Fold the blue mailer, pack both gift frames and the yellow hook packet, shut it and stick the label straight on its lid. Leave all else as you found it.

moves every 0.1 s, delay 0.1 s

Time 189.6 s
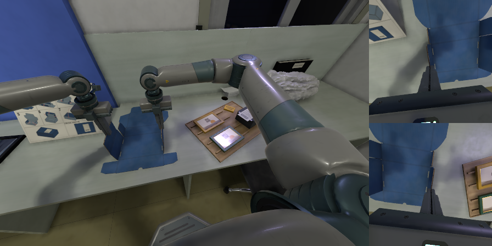C546 R469619356502600500599498517002e554547360 L405618345498600500599502517002e356540276 E480546

R530523504 L471523494
R515514501500500501538 L486514496500500499538
R504504500
hold
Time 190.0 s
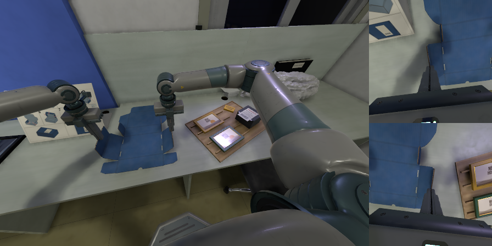C546 R481626358500600500599500517010e566551359 L392626343499600500599501517004e351545270 E480546

L501499499
R500499495500501500536 L503500496500500500536
R494503474499501501500e494501501 L515503478501500498500e495500492
R489509450499500503523 L528508458501500497523e489502482
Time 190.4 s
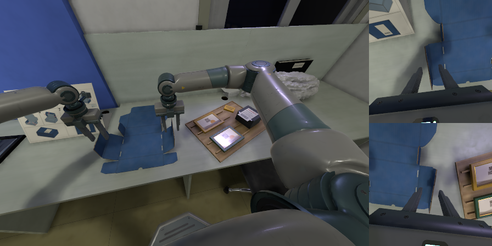C546 R481626358500600500599500517070e566552359 L392626343500600500599500517070e351545269 E480546

R490517436 L531516443501500496500e486508476
R495526436500500503503 L526526441500500497503e486515476
R498540452 L518540454e489524483
R500550469499500502500e494523500 L512550470500500498500e495528491
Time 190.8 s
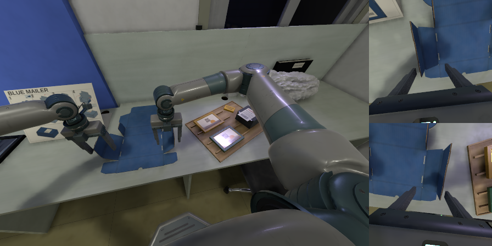C546 R478630342497600500599503517096e562555360 L400630329503600501599497517096e346547261 E480546

R500540484e497529498 L507540485
R501519494e500518498
Re501513498 L501504498
hold
